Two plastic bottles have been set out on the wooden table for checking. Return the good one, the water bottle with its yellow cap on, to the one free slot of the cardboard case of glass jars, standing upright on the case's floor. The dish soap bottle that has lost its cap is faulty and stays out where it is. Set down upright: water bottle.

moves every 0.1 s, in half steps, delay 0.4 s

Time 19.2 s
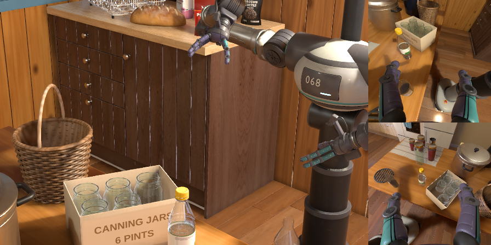C522 R518608622465560428407487534083t500450596i508549597m492549597e524608701 L575645557429554545553499585084t500550596i508451597m492451597e645585551

hold
R498506491501502498500t500502500i500499500m500499500
R496518476503504497500t500509503i500493502m500493502
R494534455508508494500t500501500i500499500m500499500
R491550435509512490500t500503499i500497499m500497499e478450444
R489560422510516488500t500501498i500498499m500498499
R487564415512516487500t500503499i500497499m500497499
R487566413512516487500t500504500i500496500m500496500
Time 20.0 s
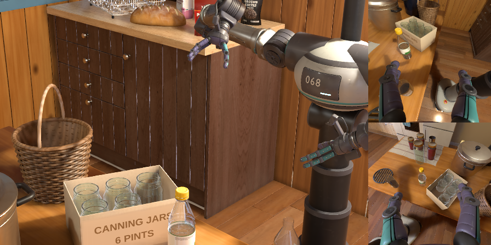C522 R518610619465561429407488535083t500453597i508547597m492547597e523606700 L575645558429554545553499585084t500550596i508451597m492451597e645585551

R489566414510516488500t500504500i500495500m500495500
R488566416510516488500i500495500m500495500
R488566416512518487500t500503500i500495500m500495500
R488564418510518486500t500505500i500495500m500495500
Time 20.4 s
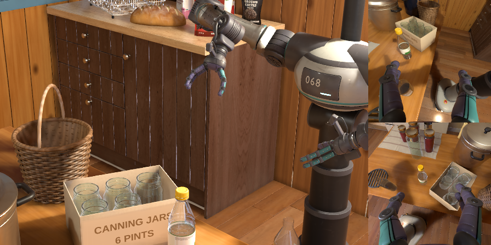C522 R515623603463570438411492544076t500456596i508543597m492543597e518594683 L575645557429554545553499585084t500550596i508451597m492451597e645585551

R487564420510516488500t500503500i500495500m500495500e509538403
R483566427507512490500i500495500m500495500e512548412
R481566434507510491500t500502500e520548422
R483554450504508495500t500503500
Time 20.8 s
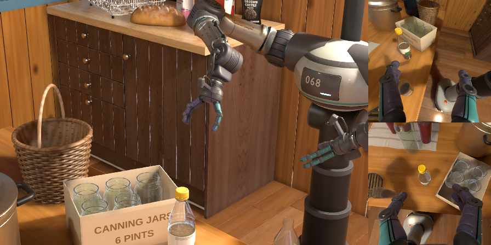C522 R512638584463578450417497555067t500460596i508538597m492538597e517591658 L575645557429554545553499585084t500550596i508451597m492451597e645585551

R486540469501504498500t500503500
R490524485500502500500i500497500m500497500
Rt500510500i500491500m500491500
R498500499t500502500i500501500m500501500
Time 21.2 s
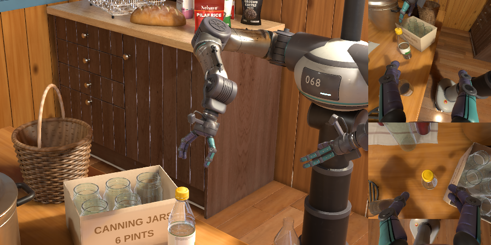C522 R509655566466585460423500564057t500464596i508532597m492532597e520600638 L575645557429554545553499585084t500550596i508451597m492451597e645585551

Ri500502500m500502500
Rt500496500i500501500m500501500
R498506499t500501500i500497500m500497500
R493516494t500504500i500496500m500496500
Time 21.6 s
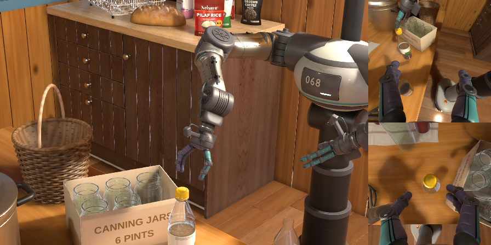C522 R507660562466585460424500565047t500470596i508528597m492528597e522605632 L575645557429554545553499585084t500550596i508451597m492451597e645585551

R487528486t500503500i500498500m500498500
R484538483t500508499i500495499m500495499
R486538484t500501500i500497500m500497500
R489528488t500504500i500495500m500495500
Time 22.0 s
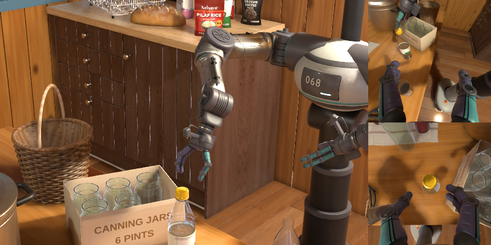C522 R507660562466585460424500565050t500468596i508529597m492529597e522605632 L575645557429554545553499585084t500550596i508451597m492451597e645585551

R491516493t500505500i500495500m500495500
R497506497t500505500i500495500m500495500
Rt500505500i500495500m500495500
Rt500505500i500495500m500495500
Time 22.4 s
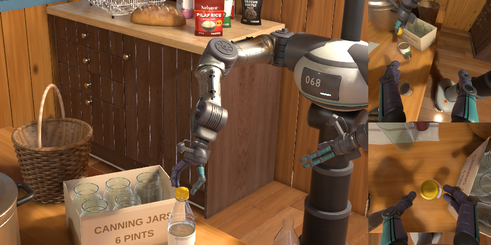C522 R503668559466585460424500565039t500474596i508525597m492525597e525612628 L575645557429554545553499585084t500550596i508451597m492451597e645585551

Rt500505500i500495500m500495500
Rt500500499i500499500m500495500
Rt500504499i500497499m500498499
Rt500509497i500494498m500495498
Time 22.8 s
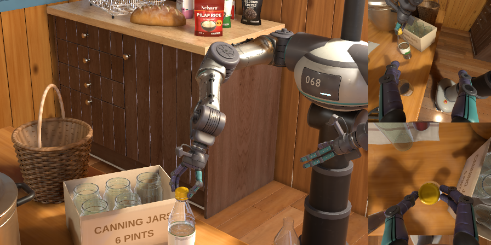C522 R502670558466585460424500565029t500479596i508519597m492519597e525614627 L575645557429554545553499585084t500550596i508451597m492451597e645585551

Rt500514496i500491497m500493497
Ri500492498m500492498
Rt500512497i500491498
R500492500m500492498
R500482500
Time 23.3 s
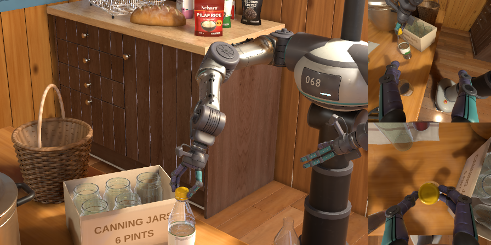C522 R502670558466585460424500565027t500480596i508518597m492518597e525614627 L575645557429554545553499585084t500550596i508451597m492451597e645585551

R500468500
R500456500
R501442502
R501430504e493468510
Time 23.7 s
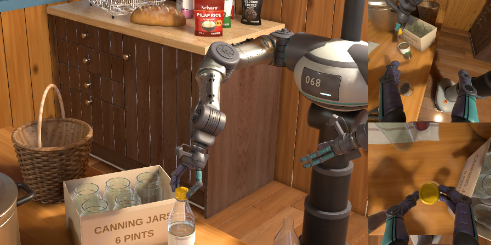C522 R502670558466585460424500565026t500481596i508518597m492518596e525614627 L575645557429554545553499585084t500550596i508451597m492451597e645585551

R498418508e493464517
R497406512e496454520
R495404519e495454524
R489410530
